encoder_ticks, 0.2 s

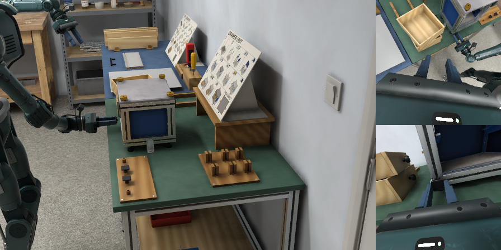R joints 33 1 -98 61 -58 -80 119, 486 36 859, 100 0 0, 0 -100 0, 29. L joints 83 108 -77 135 105 -54 -15, 353 323 1152, 49 -41 -77, -64 -77 0, 38. Torso joints 504. Base. Camera 476 -1816 1641, 17 90 -41, 98 -19 -2
2423,2056,935,2740,1391,1138,3403,29,2990,3272,1176,3584,3247,1431,1879,38,504,0,0,2048

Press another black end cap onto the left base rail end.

2423,2054,936,2737,1391,1139,3404,0,2990,3272,1176,3584,3247,1431,1878,38,504,0,0,2048
